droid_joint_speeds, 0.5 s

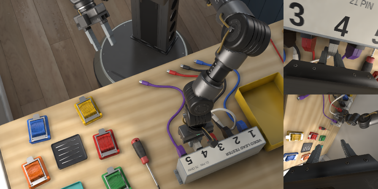R joints 126 8 -107 125 -31 -22 -157, 434 122 326, 36 70 -61, -24 71 67, 64. L joints -58 136 13 101 -36 6 10, 492 505 58, 8 10 -99, 79 -61 0, 19. Torso joints 611. Camera 974 599 1417, -37 -23 -90, -50 86 -2

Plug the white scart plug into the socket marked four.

[0.00, -0.01, 0.00, -0.01, 0.00, 0.01, -0.01, 0.42, -0.02, 0.01, 0.00, -0.06, 0.00, 0.04, -0.02, 0.67, 0.000]
